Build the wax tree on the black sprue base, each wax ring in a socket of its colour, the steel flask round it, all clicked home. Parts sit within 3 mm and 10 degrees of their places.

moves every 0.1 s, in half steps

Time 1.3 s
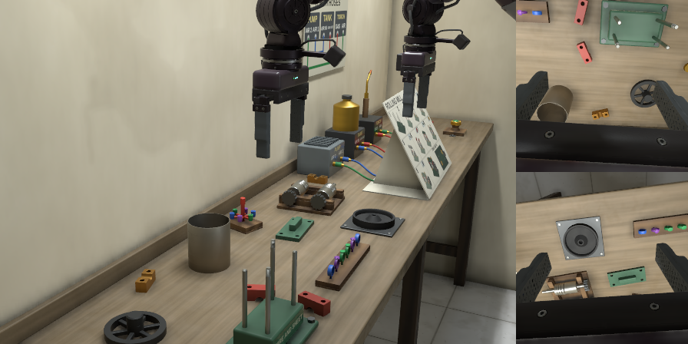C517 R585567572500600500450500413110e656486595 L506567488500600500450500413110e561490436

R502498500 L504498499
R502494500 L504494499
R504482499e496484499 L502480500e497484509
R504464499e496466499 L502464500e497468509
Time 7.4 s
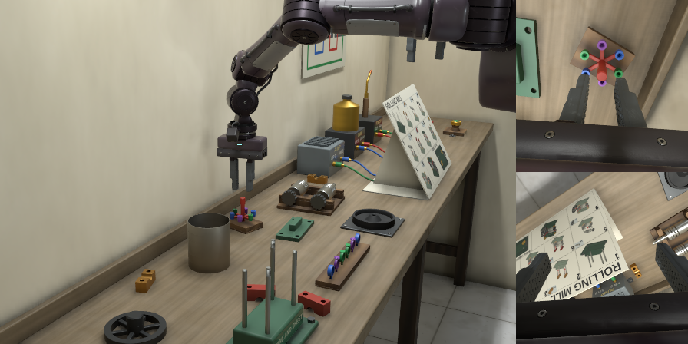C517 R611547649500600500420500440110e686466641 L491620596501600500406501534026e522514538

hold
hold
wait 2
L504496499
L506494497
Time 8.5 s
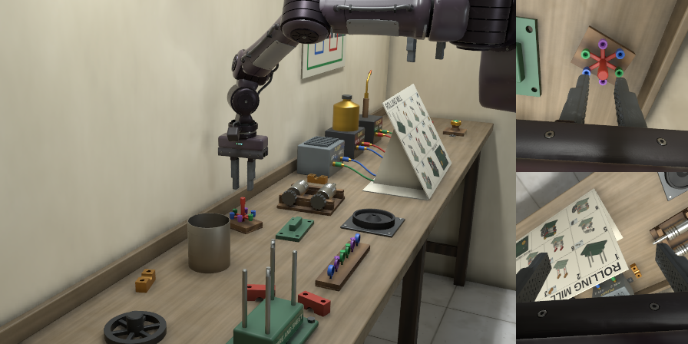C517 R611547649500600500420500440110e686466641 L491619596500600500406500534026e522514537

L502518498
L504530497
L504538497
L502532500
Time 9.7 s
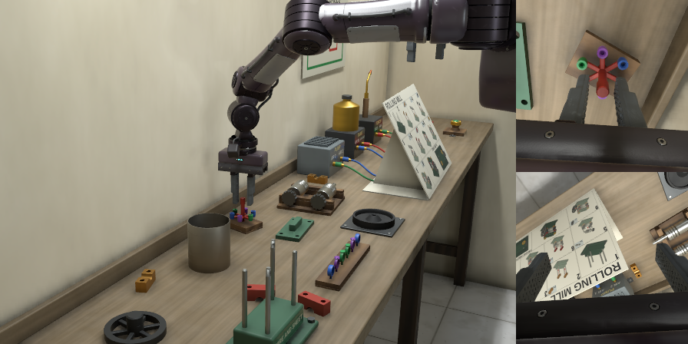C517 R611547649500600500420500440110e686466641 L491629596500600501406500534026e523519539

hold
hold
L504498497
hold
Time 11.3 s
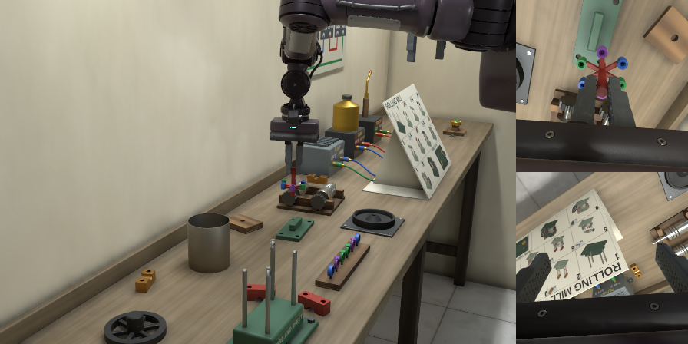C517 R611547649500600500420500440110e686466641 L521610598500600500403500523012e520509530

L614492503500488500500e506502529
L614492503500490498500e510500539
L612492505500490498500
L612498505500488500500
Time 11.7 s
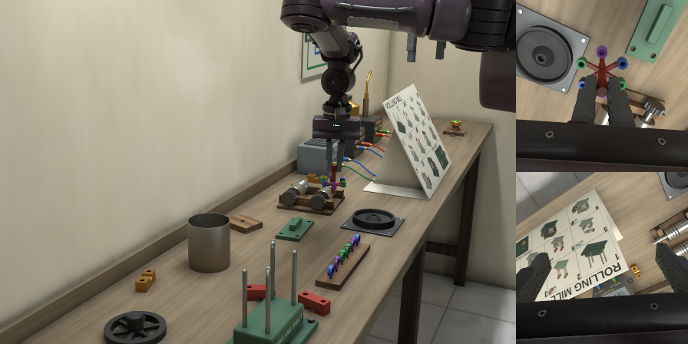C517 R611547649500600500420500440110e686466641 L546608599500600500401500514012e522510537

L610506506500488500500
L600520503500490500500
L579534500500492500500
L551540500502494498500e518524536
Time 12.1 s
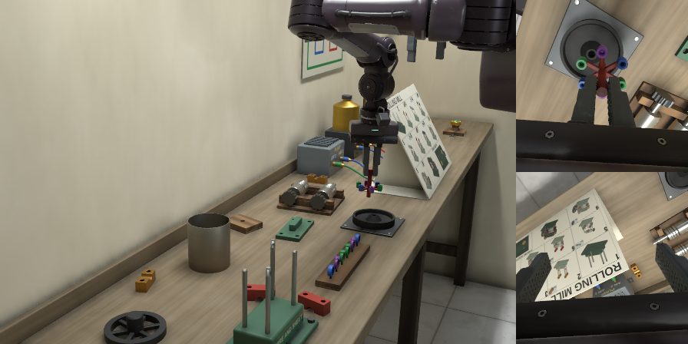C517 R612547649500600500420500440110e686466641 L570613600499600500400499506012e526515549

L520534499
L504522497
L499510496500500500500
L500500498
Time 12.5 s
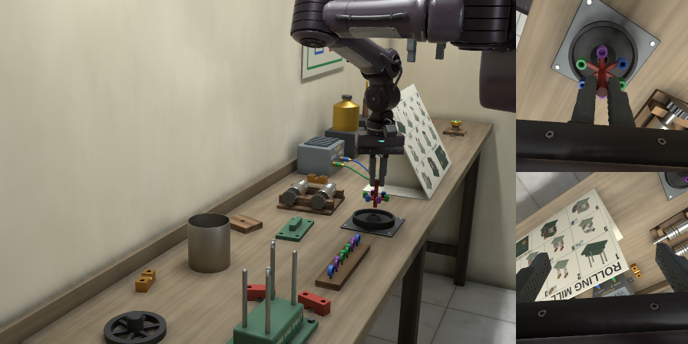C517 R611547649500600500420500440110e686466641 L573618600500600500400500504012e527517551

hold
hold
L502508498
L500518498
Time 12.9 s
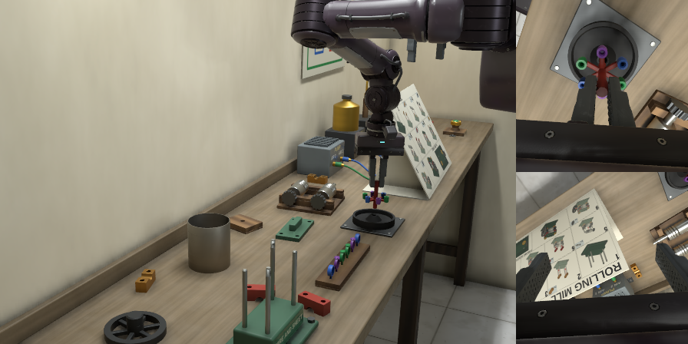C517 R612547649500600500420500440110e686466641 L573619600500600500400500504012e528518551

L500520498
L500516498
L502514498
L502514498
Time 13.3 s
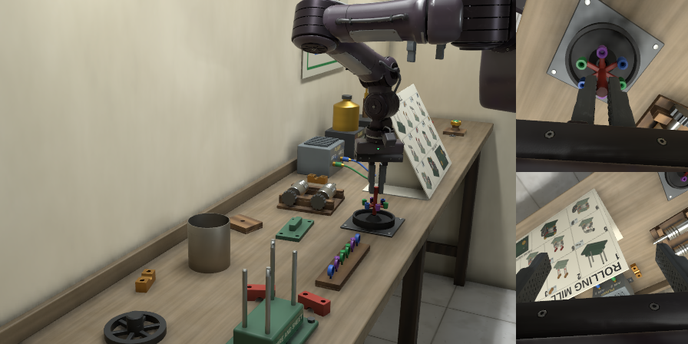C517 R611547649500600500420500440110e686466641 L573623600500600500400500504012e528520552

L502514498
L502516498
L502516498
L502514500
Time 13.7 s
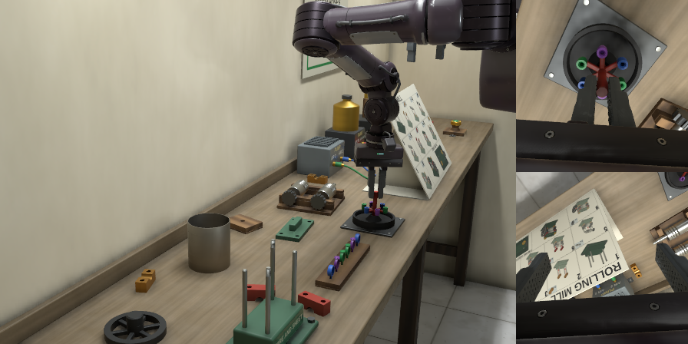C517 R611547649500600500420500440110e686466641 L573626600500600500400500504012e528522552

L502516498
L502520498
L502516498
L502508498
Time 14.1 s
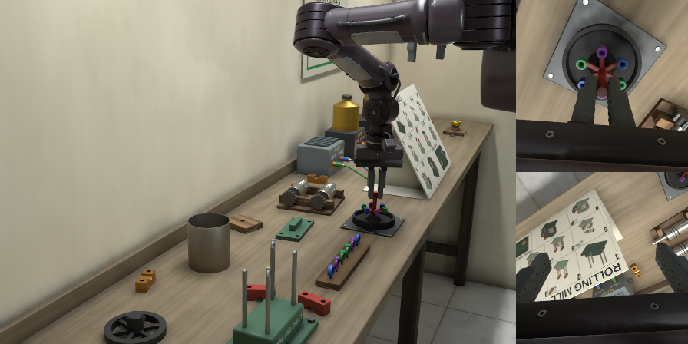C517 R612547649500600500420500440110e685466641 L573626600500600500400500504012e528522553

L502500498
L504496497
L504494499
hold
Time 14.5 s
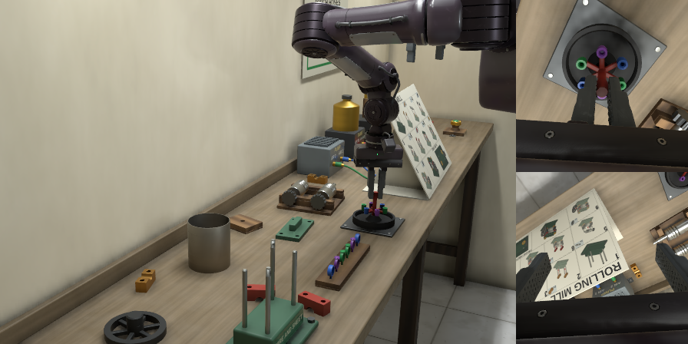C517 R611547649500600500420500440110e686466641 L573626600500600500400500504012e528522552

hold
hold
R515500508 L504496499500500500510
R531500518 L504496499500500500509
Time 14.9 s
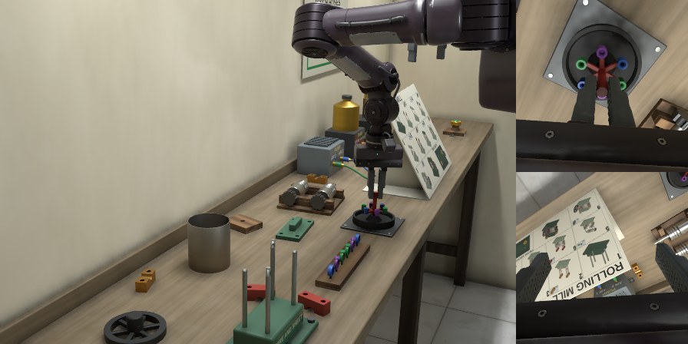C517 R612547650500600500420500440110e687466641 L573626600500600500400500504012e528522552

R551500529
R562500535 L504494499
R551500529e536504501 L502484498
R531498520 L497472492
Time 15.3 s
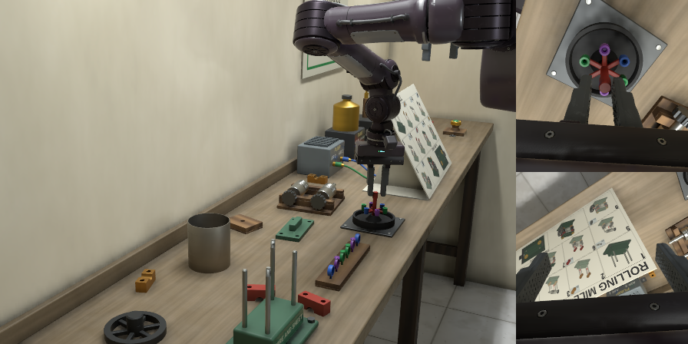C517 R624547657500600500420499440110e696468642 L573624600500600500400500504021e528521552

R513498506 L486464472500504500500
L474466447500508500500e474472451
L464476421500514500500e469476426
L457488403500518500500e468480406
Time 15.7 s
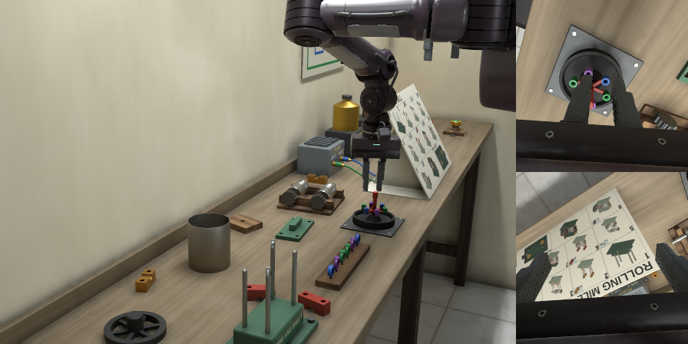C517 R625547658500600500420500440110e698468642 L567617587500600500401500512021e523516541

L454496398500520500500
L454498398500522500500
R502498500 L454500398498522500500
L456500397498520500500
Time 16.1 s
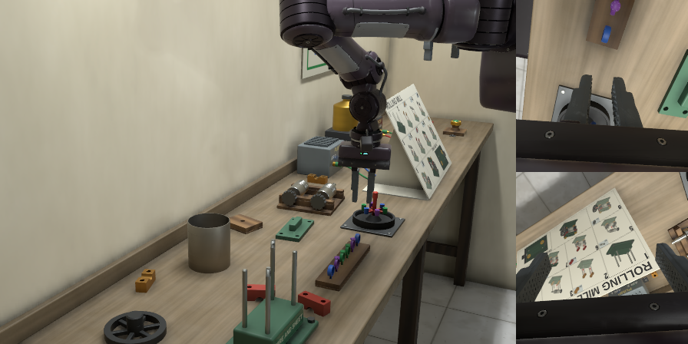C517 R625547658500600500420500440110e698468642 L558617568500600500404500526021e519514515

L456506399500520500500
L457514403500520500500
L465530418500520500500
L475544439500516500500
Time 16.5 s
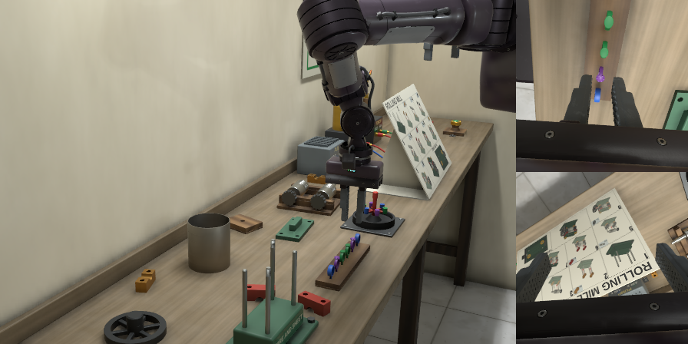C517 R625547658500600500420500440110e698468642 L549621547501600501409500541021e526516486

L485542468498510502500
L496530488498506502500
L500516500
L502504500
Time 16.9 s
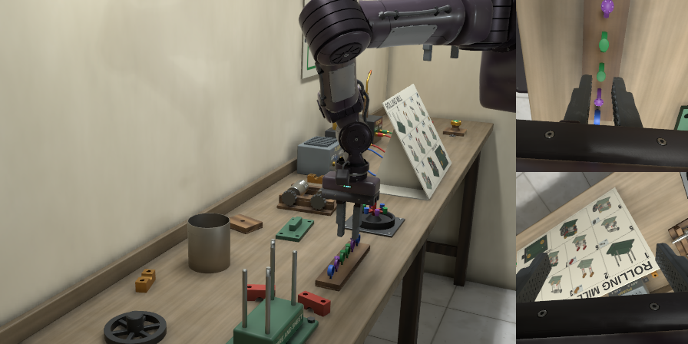C517 R625547658500600500420500440110e697468642 L546628543500600500411500546021e527518484

hold
hold
hold
hold
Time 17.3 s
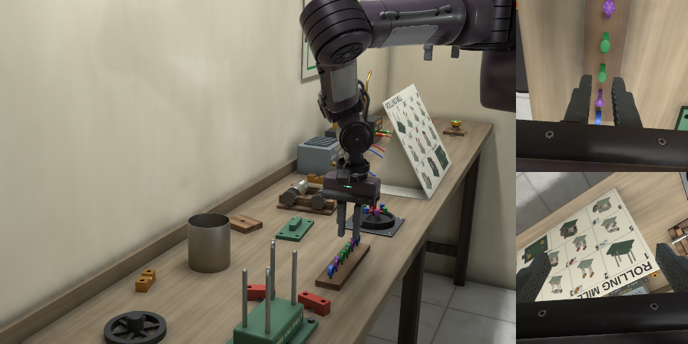C517 R625547658500600500420500440110e697468642 L547628543500600500411500545021e527518483

hold
R504500499 L502500502
hold
L502498500
hold
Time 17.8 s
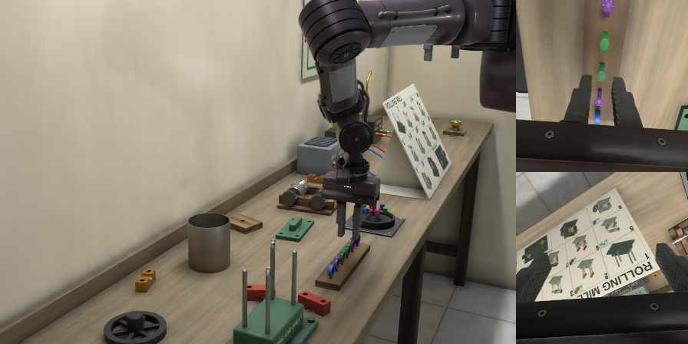C517 R625547658500600500420500440110e698468642 L546628543500600500411500545021e526518484

R504498499
L502506498e500506502
L502518498500498500500e497510507
L502526498e494510513
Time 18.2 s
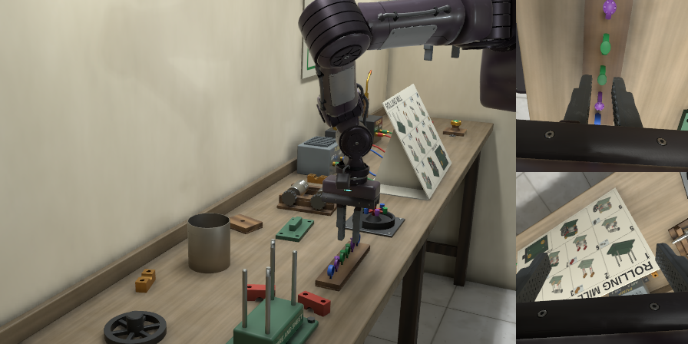C517 R625547658500600500420500440110e698468642 L546631543500600500410500545021e526519484

L502528502e492512515
L502522500
L502514500
L502508500
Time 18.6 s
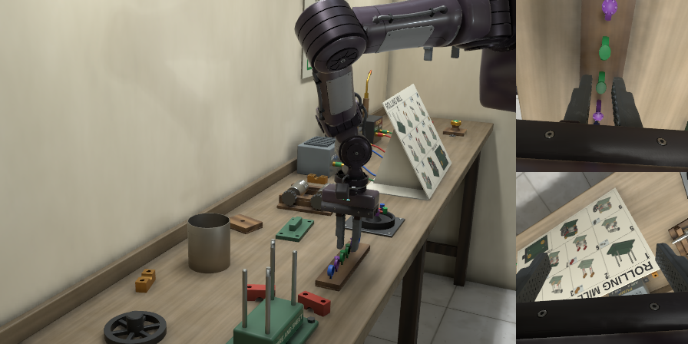C517 R625547658500600500420500440110e698468642 L546636543500600500411500545021e525521487

hold
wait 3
L502498500500500500480
hold
hold
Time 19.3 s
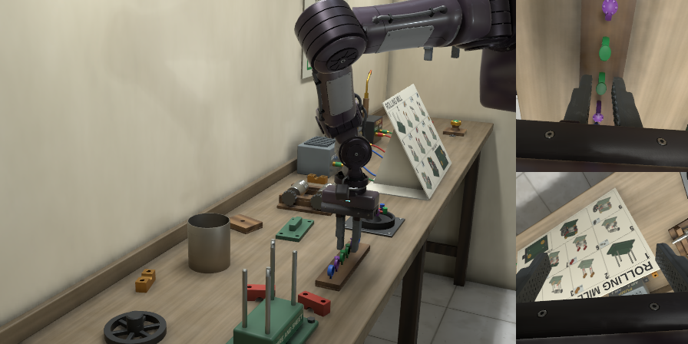C517 R625547658500600500420500440110e698468642 L546636543500600500410500545015e525521487

hold
hold
hold
L502496498
L502486498
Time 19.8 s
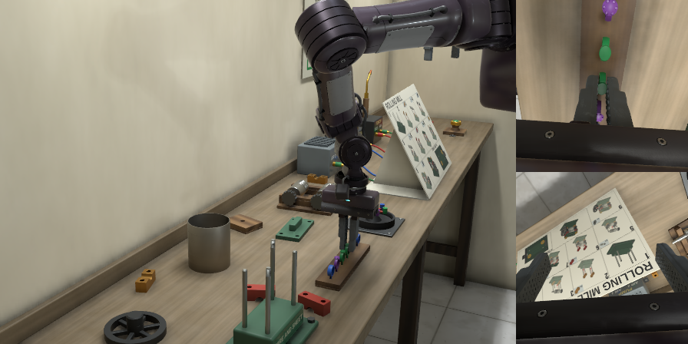C517 R625547658500600500420500440110e698468642 L546635543500600500411500545009e525521487

L504470499
L507442505
L510420513
L519416530
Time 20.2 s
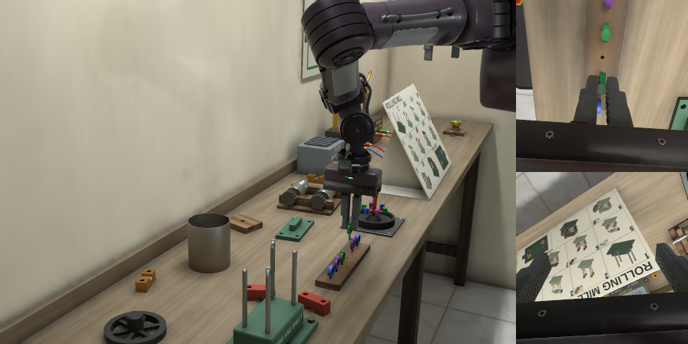C517 R625547658500600500420500440110e698468642 L547624544500600500410500545008e527518482

L532424550
L543448570500502500500
L551472583e462498623
L556488591e469498640
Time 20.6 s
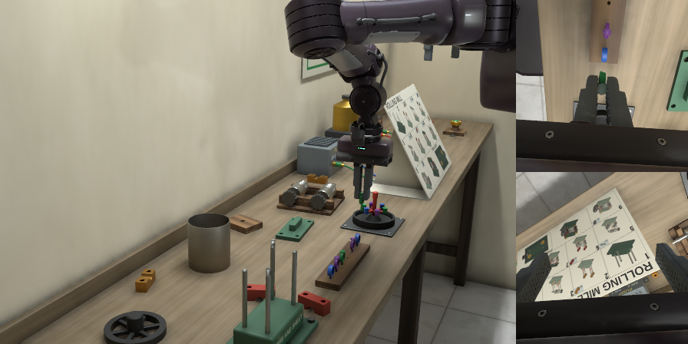C517 R625547658500600500420500440110e698468642 L557612561500600500411500545008e521518500

L556496591
L560500590e499500640
L560500590e510486636
L556500589500502500500e523492626
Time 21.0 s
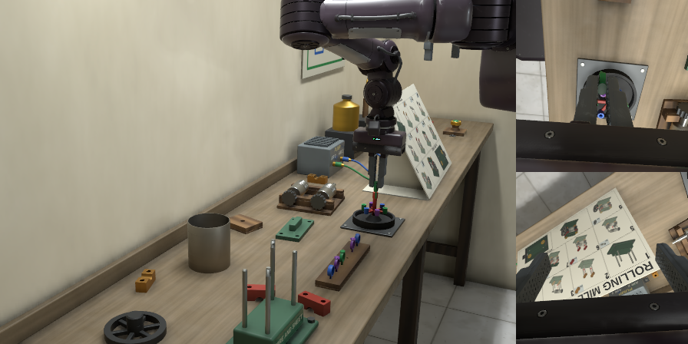C517 R625547658500600500420500440110e698468642 L569612582500600500411500545008e520517530

L554504587e531504611
L548512574
L537520555
L521524529
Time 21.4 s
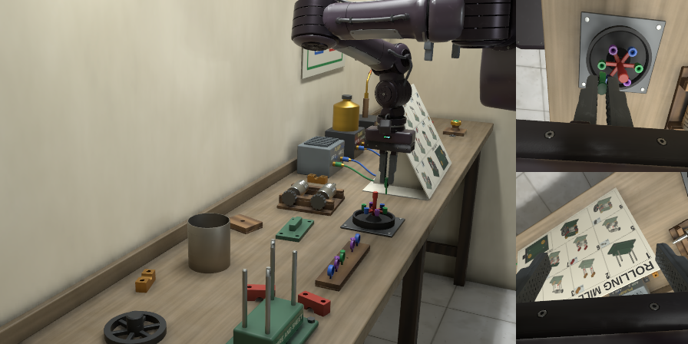C517 R625547658500600500420500440110e698468642 L579616597500600499411500546008e527519551

L505522509
L500514498
hold
hold
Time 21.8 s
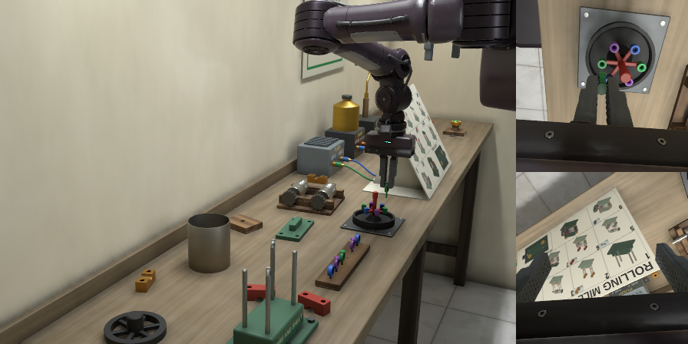C517 R625547658500600500420500440110e698468642 L579618597500600500411500546008e528521552

hold
hold
hold
L499498496
L499498494
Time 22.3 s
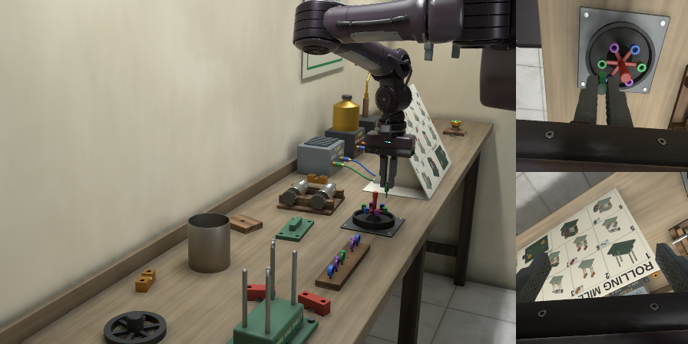C517 R625547658500600500420500440110e698468642 L579618597500600500411500546008e528521552

hold
hold
hold
L500512498
